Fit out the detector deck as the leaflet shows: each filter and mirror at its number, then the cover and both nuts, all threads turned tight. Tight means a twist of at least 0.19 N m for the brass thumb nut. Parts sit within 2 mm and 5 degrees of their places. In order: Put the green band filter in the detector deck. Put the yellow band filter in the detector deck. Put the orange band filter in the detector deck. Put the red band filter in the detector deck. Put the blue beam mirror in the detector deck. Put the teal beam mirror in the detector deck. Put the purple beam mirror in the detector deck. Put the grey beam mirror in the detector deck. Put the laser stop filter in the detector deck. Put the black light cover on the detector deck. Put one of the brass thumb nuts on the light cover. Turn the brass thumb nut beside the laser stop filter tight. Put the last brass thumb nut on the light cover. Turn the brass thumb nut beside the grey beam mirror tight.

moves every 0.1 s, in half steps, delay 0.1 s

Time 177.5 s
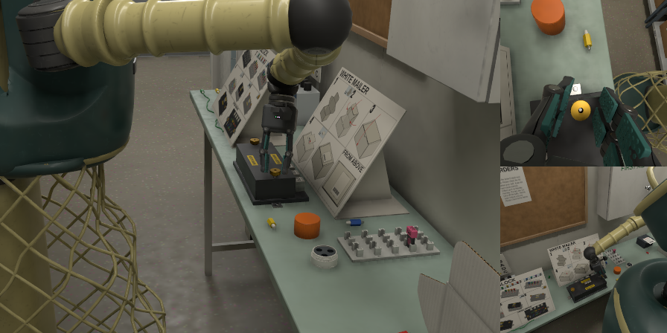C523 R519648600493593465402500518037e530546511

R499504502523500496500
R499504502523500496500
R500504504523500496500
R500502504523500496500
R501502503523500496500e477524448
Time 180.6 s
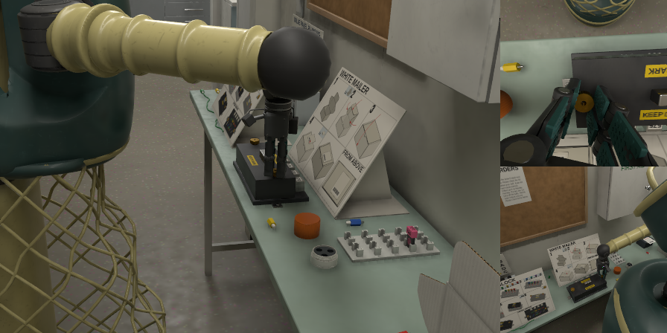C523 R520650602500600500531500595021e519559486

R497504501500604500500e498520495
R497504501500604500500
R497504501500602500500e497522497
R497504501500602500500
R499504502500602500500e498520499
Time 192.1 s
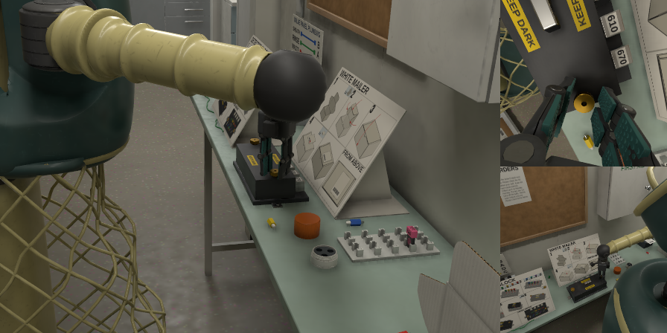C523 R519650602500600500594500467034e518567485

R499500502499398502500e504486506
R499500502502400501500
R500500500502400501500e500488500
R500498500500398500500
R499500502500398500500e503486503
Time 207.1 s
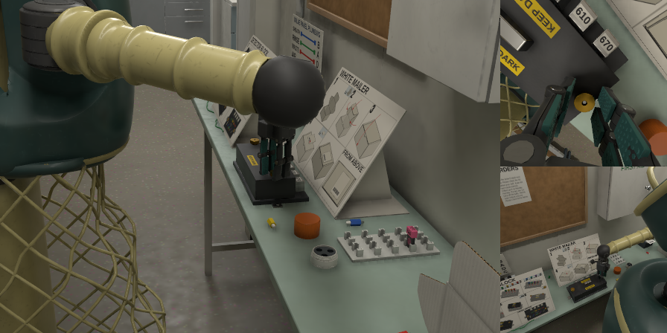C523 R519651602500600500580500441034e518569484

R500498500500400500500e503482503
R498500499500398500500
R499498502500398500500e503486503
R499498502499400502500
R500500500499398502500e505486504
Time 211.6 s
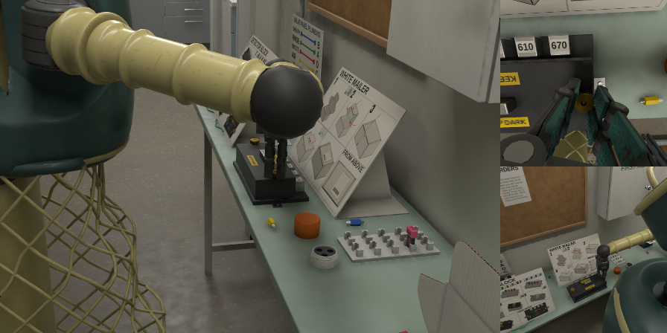C523 R520651602500600500481500402021e517573483

R499500502499536502500
hold
R497500501500504500500
hold
hold
R497500501500516500500
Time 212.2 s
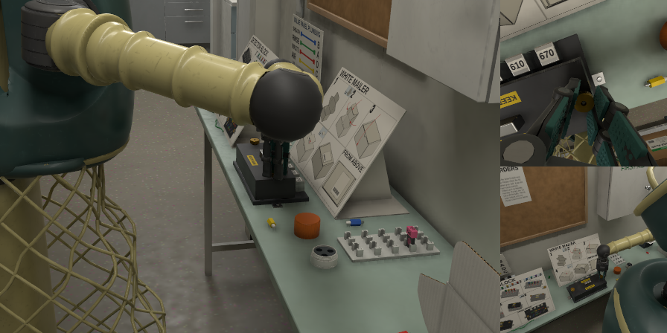C523 R520651602500600500461500408021e517575483

R497500501500532500500
R497500501500538500500e497512497
R499500502500534500500
R499500502500522500500
hold
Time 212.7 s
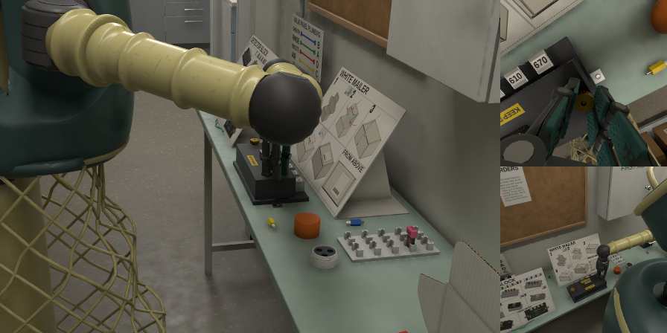C523 R520651602500600500440500420022e517576483

hold
R497500501500506500511
hold
R499500502
hold
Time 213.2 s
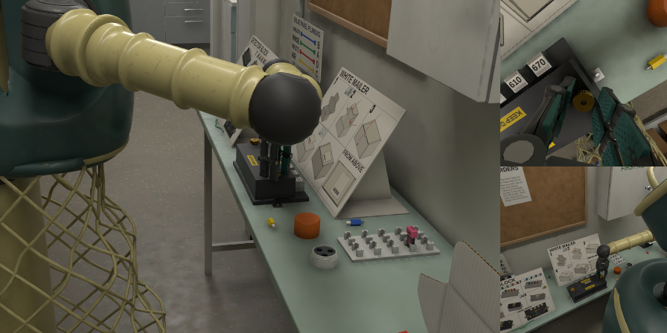C523 R519651602500600500438500422034e517576483

R500496500
R500482500
R500468500500498500516
R501458503502488494500
R507454505504476489500
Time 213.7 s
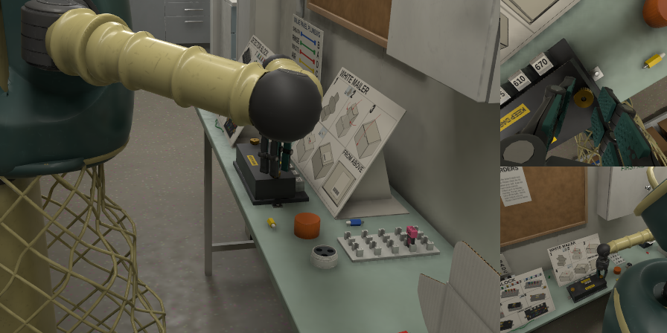C523 R519646602501600500439501421038e516572482

R516454508505466487500e497478492
R527454513503460486500
R542460518500462489500
R547462522498466493500
R528466517499470491500
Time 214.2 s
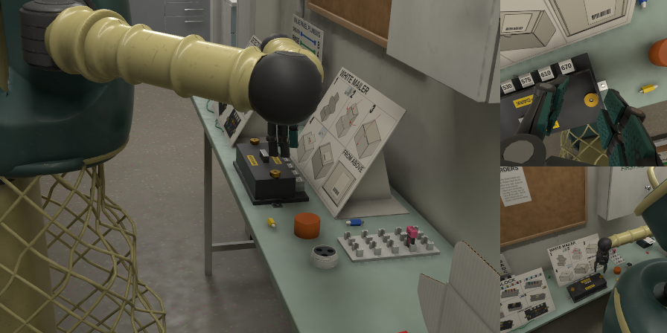C523 R526635604511599504465508407050e517566482

R503468503501476485500
R475468488507478477500e480492469
R458470480509480471500
R458478480507486477500
R468486488504492484500
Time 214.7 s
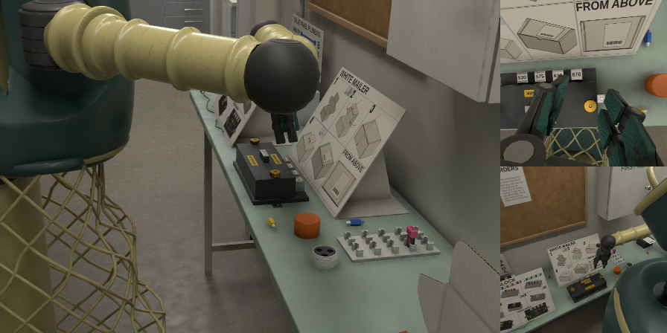C523 R523625603528595512492515401050e513561476

R484494496503496493500
R494498500
R498500499500500500500
hold
hold
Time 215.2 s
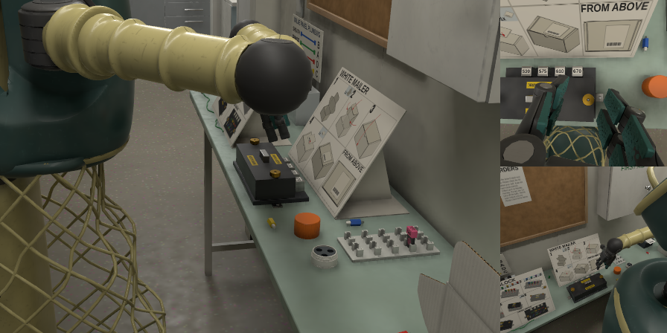C523 R520624602533593515496517402050e511561475

hold
hold
hold
hold
hold
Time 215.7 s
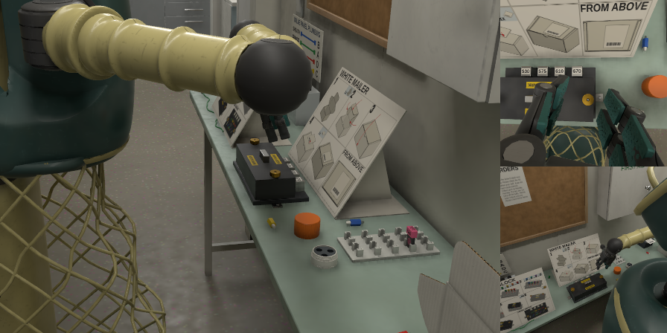C523 R520624602533593514495517402050e511561475

hold
hold
hold
hold
hold
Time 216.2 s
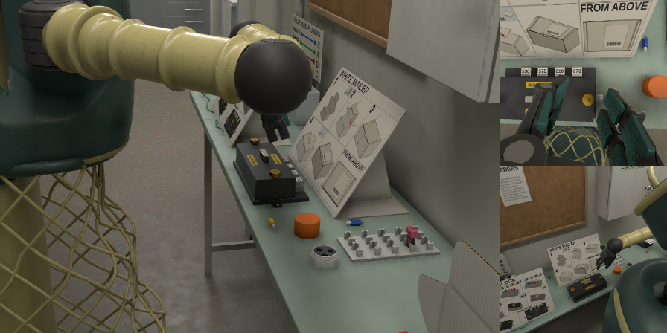C523 R520624602533593514495517402050e511561475

done
